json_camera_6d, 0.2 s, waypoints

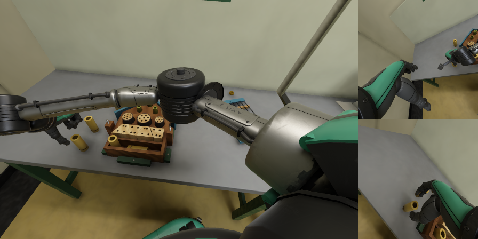R -369 47 480, -5 66 75, -23 -73 64, 52, tips 15 14 124, 24 80 125, 7 81 126, -10 41 66, -21 39 59. L -469 -8 125, -4 67 74, 31 71 -62, 96, tips 15 12 123, 21 -106 124, 4 -106 125, -13 -107 122, -28 -104 102. Base. Head -28 43. Camera 504, 5 -67 -74
{"right": {"position": [-0.369, 0.047, 0.480], "rotation": [-0.971, 0.143, -0.193, -0.235, -0.734, 0.637], "gripper": 0.052, "thumb": [0.015, 0.014, 0.124], "index": [0.024, 0.080, 0.125], "middle": [0.007, 0.081, 0.126], "ring": [-0.010, 0.041, 0.066], "little": [-0.021, 0.039, 0.059]}, "left": {"position": [-0.469, -0.008, 0.125], "rotation": [0.948, -0.206, 0.242, 0.315, 0.715, -0.625], "gripper": 0.096, "thumb": [0.015, 0.012, 0.123], "index": [0.021, -0.106, 0.124], "middle": [0.004, -0.106, 0.125], "ring": [-0.013, -0.107, 0.122], "little": [-0.028, -0.104, 0.102]}, "base": [0.000, 0.000, 0.000], "head": [-0.486, 0.750]}

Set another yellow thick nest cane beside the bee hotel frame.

{"right": {"position": [-0.368, 0.020, 0.450], "rotation": [-0.971, 0.143, -0.194, -0.235, -0.729, 0.643], "gripper": 0.051, "thumb": [0.015, 0.014, 0.124], "index": [0.024, 0.080, 0.125], "middle": [0.007, 0.081, 0.126], "ring": [-0.010, 0.041, 0.066], "little": [-0.021, 0.039, 0.059]}, "left": {"position": [-0.469, -0.008, 0.124], "rotation": [0.948, -0.206, 0.242, 0.315, 0.715, -0.624], "gripper": 0.096, "thumb": [0.015, 0.012, 0.123], "index": [0.021, -0.106, 0.124], "middle": [0.004, -0.106, 0.125], "ring": [-0.013, -0.107, 0.122], "little": [-0.028, -0.104, 0.102]}, "base": [0.000, 0.000, 0.000], "head": [-0.486, 0.750]}
